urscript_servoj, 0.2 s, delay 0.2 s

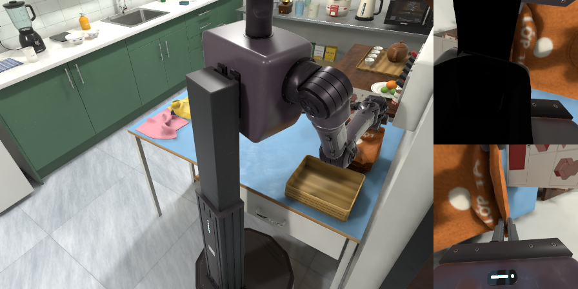R joints 24 -1 -17 69 1 -59 -92, 677 -106 928, 56 6 -83, 78 31 55, 7. L joints 18 -7 -31 74 24 -58 -65, 624 14 928, 59 -4 -81, -78 -30 -55, 8. Torso joints 875. Base. Camera -470 -609 1739, 40 66 -63, 83 -56 -6
servoj([0.4197, -0.0128, -0.2955, 1.2036, 0.0101, -1.0218, -1.6040]) # right
rq_move(238) # right
servoj([0.3158, -0.1162, -0.5354, 1.2914, 0.4207, -1.0086, -1.1402]) # left
rq_move(238) # left
set_torso([0.875])
set_base([0.000, 0.000, 0.0000])

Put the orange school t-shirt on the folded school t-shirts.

servoj([0.5957, -0.0671, -0.3010, 0.8716, 0.0078, -0.9827, -1.6028]) # right
rq_move(243) # right
servoj([0.4186, -0.1438, -0.4105, 1.0795, 0.1949, -0.9905, -1.0089]) # left
rq_move(242) # left
